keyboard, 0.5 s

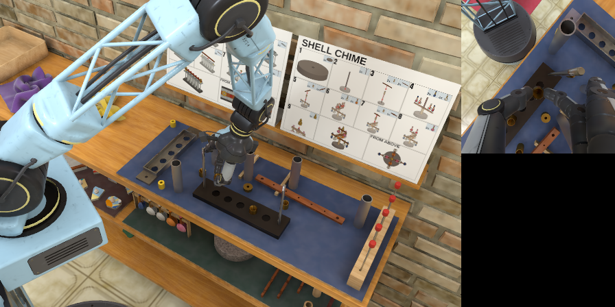R -21 959 896, -32 95 -1, -7 -1 100, 18, tips 0 -22 175, 30 103 173, 0 19 177, -30 103 173. Camera 1078, 1 70 72, 100 -1 0

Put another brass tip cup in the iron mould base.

> a4 f47 w8 x15
